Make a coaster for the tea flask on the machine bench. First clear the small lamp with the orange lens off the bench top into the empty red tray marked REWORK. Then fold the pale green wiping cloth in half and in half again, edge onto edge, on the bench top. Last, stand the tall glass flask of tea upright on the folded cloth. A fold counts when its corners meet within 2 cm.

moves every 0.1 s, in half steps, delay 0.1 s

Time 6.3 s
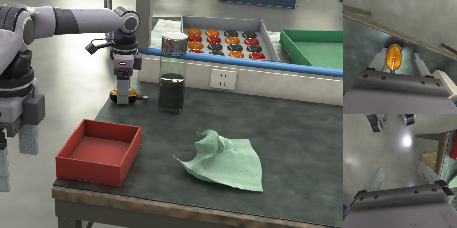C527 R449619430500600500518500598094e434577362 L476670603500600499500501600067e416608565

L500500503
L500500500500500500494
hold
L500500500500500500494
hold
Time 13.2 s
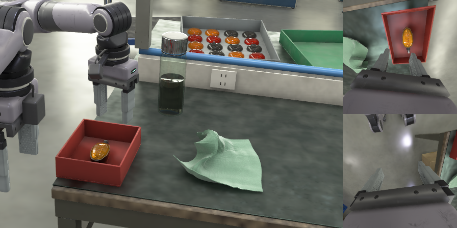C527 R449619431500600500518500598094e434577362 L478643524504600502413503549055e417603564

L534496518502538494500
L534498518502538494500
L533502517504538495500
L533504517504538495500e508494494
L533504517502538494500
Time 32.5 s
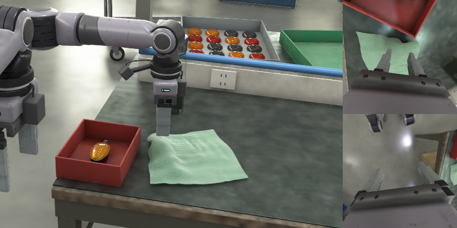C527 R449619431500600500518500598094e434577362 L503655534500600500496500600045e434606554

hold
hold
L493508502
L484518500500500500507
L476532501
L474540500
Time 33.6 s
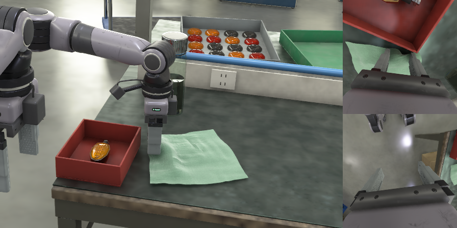C527 R449619431500600500518500598094e434578362 L499668534500600500496500600052e430608557

L508524499500500500507
L505516497
L504514493500500500516
L503514490
L503514487499502502520
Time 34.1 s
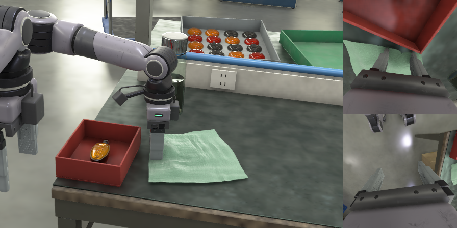C527 R449619430500600500518500598094e434577362 L500670533500600500495500600067e431609556

L502514491
L501514490497502500509
L502514486
L502514486499502502508
L501514483
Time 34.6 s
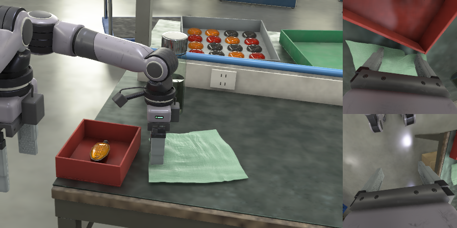C527 R449619430500600500518500598094e434578362 L501670531501600500495500600091e432609555

L500514487
L500514487
hold
hold
hold
L498512480499506502500
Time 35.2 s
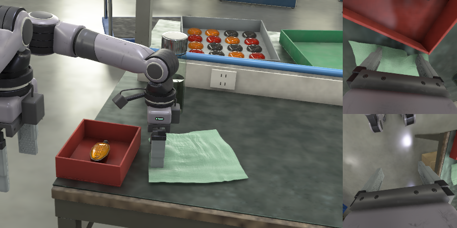C527 R449619430500600500518500598094e434578362 L501670531500600501495499600091e433609554

L494512469499510502500
L494510461499514502500
L492506460499514502500
L494490466
L498472480499502502497
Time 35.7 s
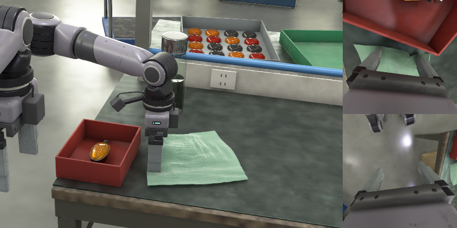C527 R449619431500600500518500598094e434578362 L500670525501600501503499600092e434609554

L507454498497488500500
L512450505497478500495
L515466510500468500500
L516484508500464500500
L517494511500462500497
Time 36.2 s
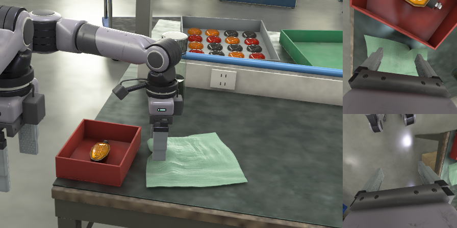C527 R449619431500600500518500598094e434577362 L501660523500600500489500599087e435607553

L517496511500462500494
L515496510500462500500
L515496510500462500497e508490494
L515498510500462500500e509490492
L515498510501462498497e509496492
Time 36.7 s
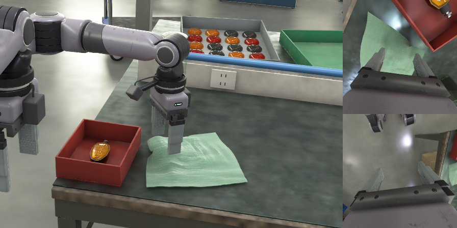C527 R449619431500600500518500598094e434577362 L506659526500600500456500590078e437606550

L515498510502462501500
L515496510500462500497
L515496510500462500500
L514496509500462500497
L514496509500462500500
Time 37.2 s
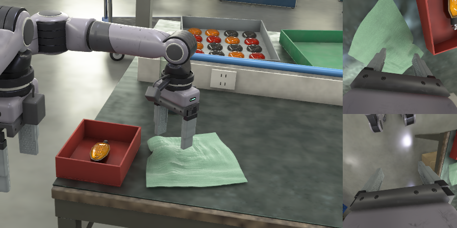C527 R449619431500600500518500598094e434577362 L510658529500600500425500566069e441606547

L515496510501462498497
L515496510501462498500
L515496510500462500497
L514498512500462500500
L515498510500462500497
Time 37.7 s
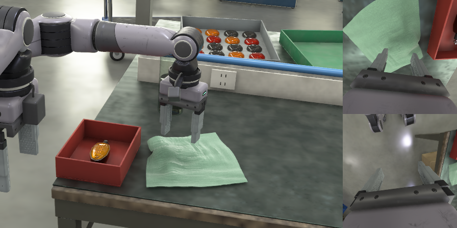C527 R449619431500600500518500598094e434577362 L514657531500600500408500539063e443606545

L515496507500462500500
L515496510500462500497
L515496510500462500500
L517496511500462500497
L517496511500462500500
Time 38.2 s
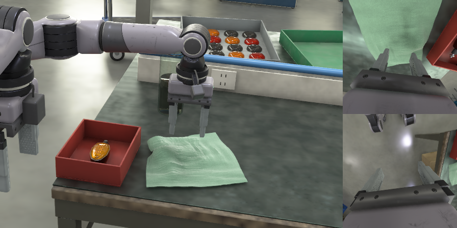C527 R449619431500600500518500598094e434577362 L518656534500600500400500505057e446606541

L515496510501464498500
L512496507501472498500
L509498505500480500500
L505500504
L502500501500498500497
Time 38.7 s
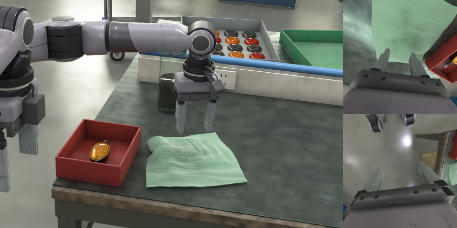C527 R449619431500600500518500598094e434577362 L521655536500600500403500476054e449605537

L500498500500500500497
hold
L500500500
hold
hold
L499508510500498500500
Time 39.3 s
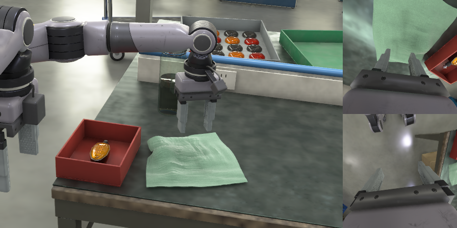C527 R449619431500600500518500598094e434577362 L521655536500600500403500475051e449605536

L498516522500494500500
L495528537500490500497
L491536545500490500500e494508511
L492538540500492500500
L497536526501494498500
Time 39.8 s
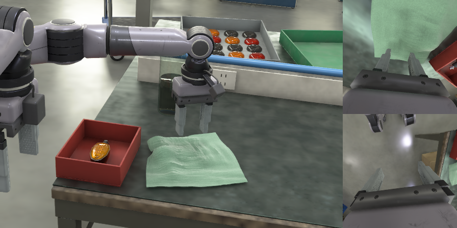C527 R449619431500600500518500598094e434577362 L520662544500600500405500469048e449607537

L499536510
L499534504
L500530500
L500524500500500500506
L502514501
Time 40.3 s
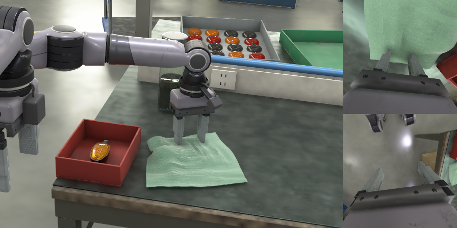C527 R449619431500600500518500598094e434577362 L520670546500600500406500467048e448610538

L502512501502500501513
hold
L502512501499500502507
L502512501500500500500
L502512501500500500508
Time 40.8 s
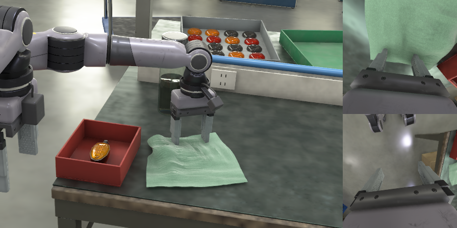C527 R449619430500600500518500598094e434577362 L520670547500600499406500467065e449611536

L503512503
L502512501502500501507
hold
L502512501500500500507
hold
